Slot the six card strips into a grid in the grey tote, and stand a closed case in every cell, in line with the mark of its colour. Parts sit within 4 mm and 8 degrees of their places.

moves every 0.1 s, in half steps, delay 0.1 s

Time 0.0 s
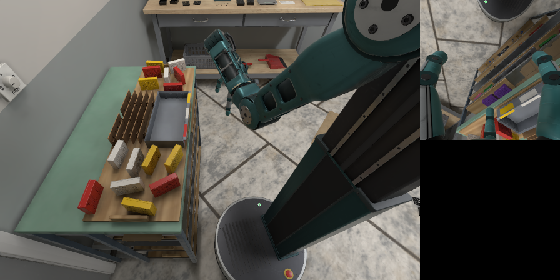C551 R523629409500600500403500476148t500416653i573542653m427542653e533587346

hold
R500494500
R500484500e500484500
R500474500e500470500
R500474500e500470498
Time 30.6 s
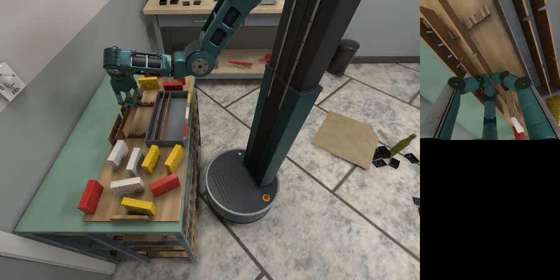C551 R420635410500600500549500413001t500493651i509505652m493504650e494583401

R614488499499500494500
R610498499499500494500
R600506499499500494500t500510494m513493491
R582510499501500494500
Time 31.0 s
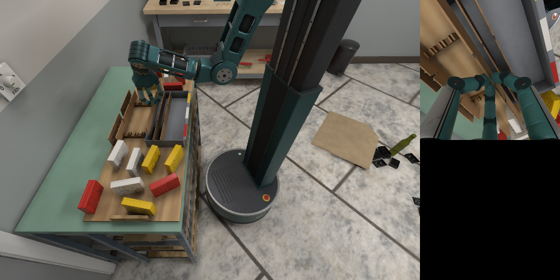C551 R443632410503600500549499413001t500492650i509505652m493504650e513591402

R561512500
R535512501
R514510501
R502506500498500498500
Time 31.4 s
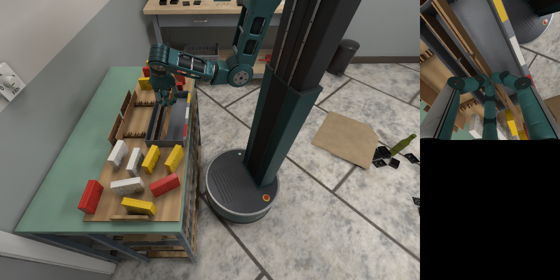C551 R456634410505600501549498413000t500493650i509505652m493504650e525594403

R500504500
hold
hold
R500504500496500499500
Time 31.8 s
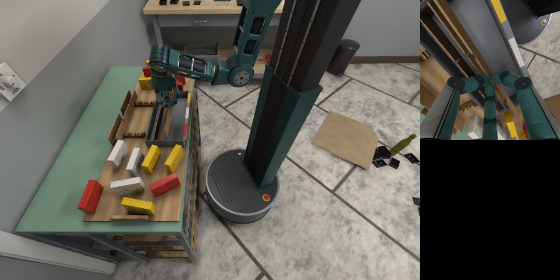C551 R457635410506600500549497413000t500493650i509505652m493504650e525594403

R500508502494502501500
R500518502
R502526502498500500500
R502524502
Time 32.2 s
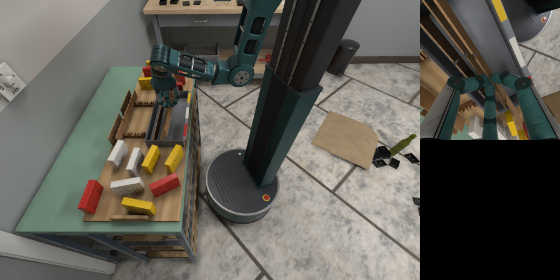C551 R457637410505600497548495412000t500493650i509505652m493504650e526594404

R500518502
R500520500504500501500
R500524498506500501500
R500528498
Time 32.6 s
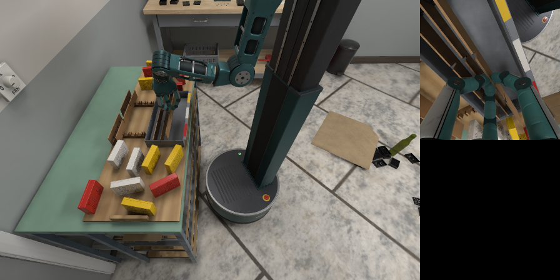C551 R457642410506600497548495413000t500493650i509505652m493504650e527594404

R500530500504500501500
R500526500
R500520500
R500510500
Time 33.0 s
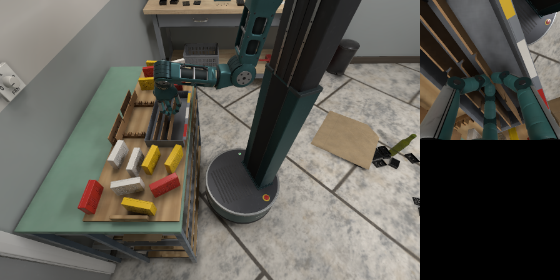C551 R457648410506600500548498412000t500493650i509505652m494504649e527594404

hold
hold
R500498500i482490488
Rt500505497i488493492m507496495
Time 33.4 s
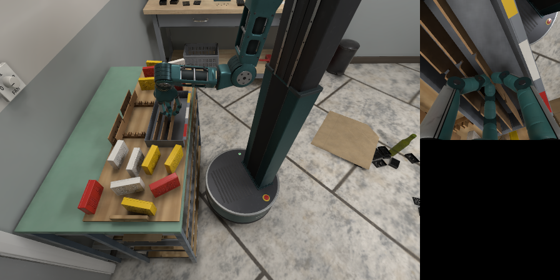C551 R457649410505600500548498412000t500493650i509505652m494504649e528594404

Rt500496500i499499497m498501500
Rt500489502i506503500m491505503
Rt500489503i507504501m490506504
R500496500t500491503i507504502m490506504
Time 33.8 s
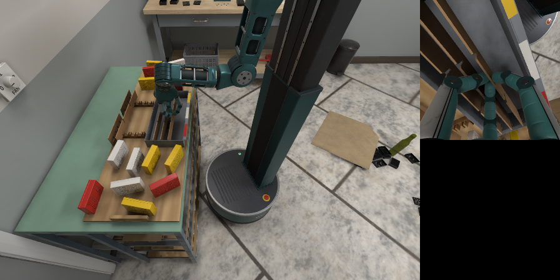C551 R457649410505600500548498412010t500486651i512507651m489506650e528594404

R500488500t500497501i504502501m495503501
R498478500i501501500m499501500
R488468500
R471464501
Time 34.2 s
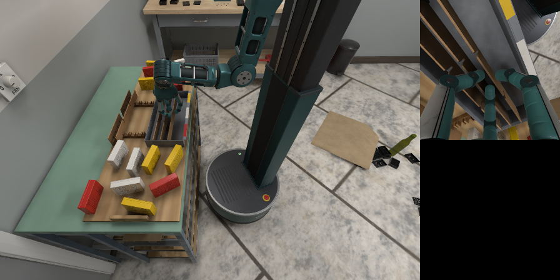C551 R457645410505600500548498412023t500481653i517510652m483510653e527594404

R441474501500500502500
R413486500
R392492500500500502500
R386494501499500504500
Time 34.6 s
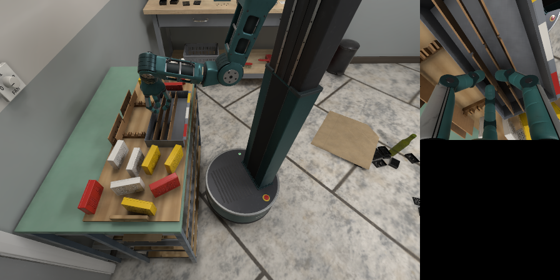C551 R443641410504600500548498412022t500481653i517510652m483510653e516592402

R384496500
R388498501501500504500
R400498501501500506500
R418500501
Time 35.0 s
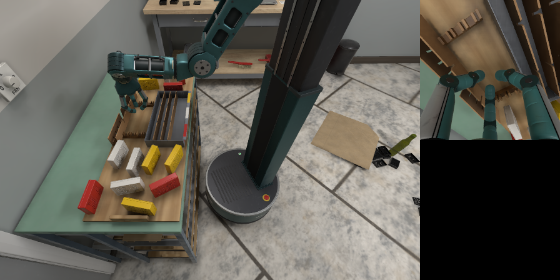C551 R418640410503600500548499412022t500481653i517510652m483510653e493582401

R439502500
R459502500
R480502500
R494500499499500504500
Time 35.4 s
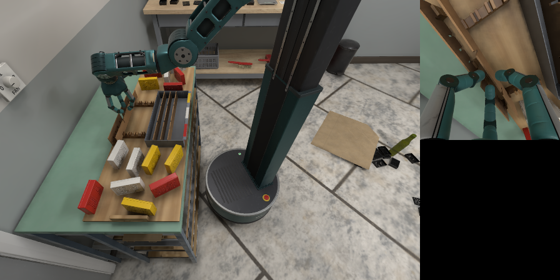C551 R406641410501600500548499413022t500481653i517510652m483510653e480572400

hold
hold
R500520500t500503500i498499500m503498500
R500536500t500505500i496498500m505497500
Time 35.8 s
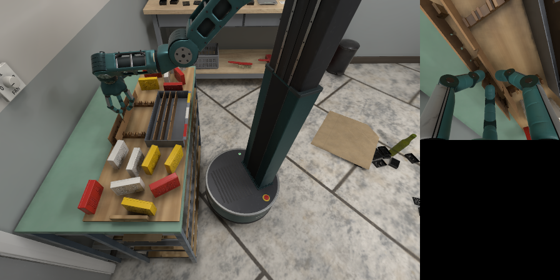C551 R406641410500600500548500413022t500481653i517510652m483510653e480572400

R500528500t500505500
Rt500505500i496498500m505497500
Rt500505500i496498500m505497500
Ri496498500
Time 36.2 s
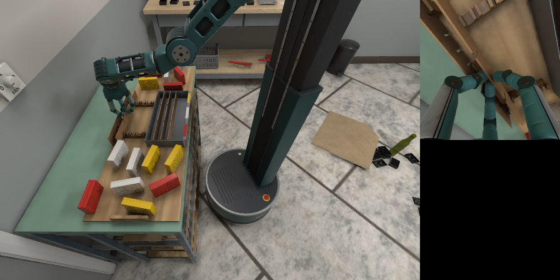C551 R406646410500600500548500412011t500487653i513507652m489507653e478571400

R500500500t500502499i498499499m503498498
R500498500t500506496i492495495m509495494
R498488500t500510494i486492491m513492491
R502476500
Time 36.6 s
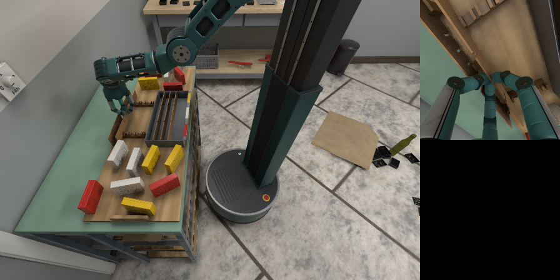C551 R406645410500600500548500413003t500491651i510506652m493504651e478571400

R512460500t500511494i484491490m514492490
R533450500500500498500t500511494i483490489m515491490
R567456499t500511494
R598468498501500496500t500511494
